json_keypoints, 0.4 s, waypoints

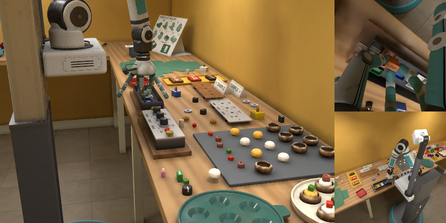R 341 157 73, 0 0 -100, 37 93 -1, 17, tips 0 -17 146, 99 -32 140, 12 16 147, -7 11 144, -99 -32 140. Base. Camera 33 -1367 528, 25 91 -32, 96 -26 -1
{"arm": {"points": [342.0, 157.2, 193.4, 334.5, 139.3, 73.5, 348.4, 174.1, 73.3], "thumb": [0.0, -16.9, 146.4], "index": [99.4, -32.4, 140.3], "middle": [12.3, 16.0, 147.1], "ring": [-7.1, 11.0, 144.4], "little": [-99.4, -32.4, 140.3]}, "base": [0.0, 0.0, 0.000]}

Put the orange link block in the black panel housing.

{"arm": {"points": [344.1, 153.0, 184.8, 338.3, 143.2, 64.8, 347.1, 164.2, 64.8], "thumb": [0.0, -9.5, 142.9], "index": [99.8, -32.5, 140.3], "middle": [6.3, 5.0, 141.1], "ring": [-5.8, 10.7, 144.0], "little": [-99.8, -32.5, 140.3]}}
